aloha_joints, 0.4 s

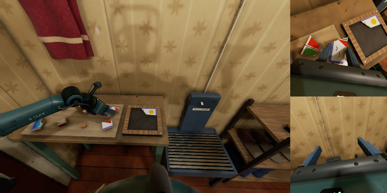R joints 15 63 53 139 -117 87 22, 360 -427 1265, 99 -13 -7, -12 -99 9, 110. L joints 47 63 -57 112 -116 54 11, 502 233 858, 49 -34 -80, -57 -82 0, 45. Torso joints 353. Base. Head 6 40. Camera 114 8 1290, 76 8 -64, 10 -100 0
[0.812, 1.100, -0.993, 1.961, -2.022, 0.949, 0.190, 0.41, 0.257, 1.093, 0.930, 2.423, -2.045, 1.514, 0.376, 1.00, 0.353, 0.000, 0.000, 0.000, 0.099, 0.699]

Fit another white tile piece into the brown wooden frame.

[0.951, 0.818, -1.037, 1.619, -1.663, 1.064, -0.550, 0.33, 0.257, 1.093, 0.930, 2.423, -2.045, 1.513, 0.375, 1.00, 0.353, 0.000, 0.000, 0.000, 0.097, 0.699]
